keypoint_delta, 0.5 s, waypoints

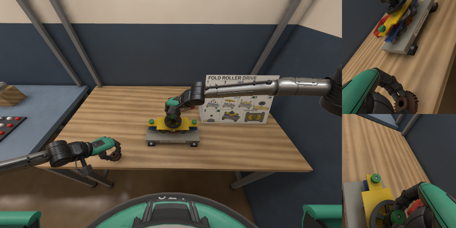R 9 437 372, 0 100 -1, -67 1 74, 18, tips 9 30 123, 24 61 125, 7 65 126, -10 43 56, -22 42 51. L -276 544 221, 0 100 0, -59 0 -81, 20, tips 15 -28 124, 24 -63 125, 6 -63 126, -10 -43 56, -22 -41 51. Base. Head 0 47. Camera 606, 0 75 66, 100 0 0

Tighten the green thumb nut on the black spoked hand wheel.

R501500502482500507522500495t513532486i497486494m498478489r500500500l500500500 L501500500508500512491500489t501487496i500507498m501506498r500500500l500500500 B500500500 E500499
